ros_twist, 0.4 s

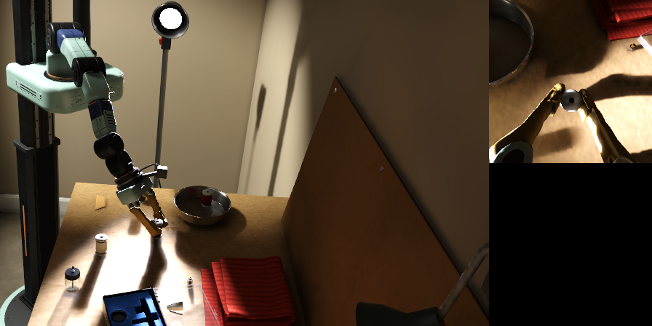R 553 -86 931, 59 21 -78, 34 -94 0, 19. Camera 1354 -883 1741, -52 71 -48, 76 64 14

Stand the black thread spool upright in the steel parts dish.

twist: {linear: {x: 0.001, y: 0.011, z: 0.064}, angular: {x: 0.00, y: 0.00, z: 0.01}}
gripper: {position: 0.015}
